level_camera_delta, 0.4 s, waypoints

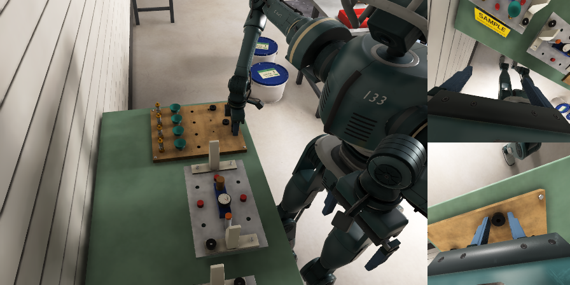R 97 885 941, -1 100 -1, 8 -1 -100, 38. L 260 549 299, 0 100 0, -41 0 91, 110. Base. Camera 902, 1 72 70, 100 -2 0

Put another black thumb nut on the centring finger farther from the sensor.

R500500500500500500481 B500500500
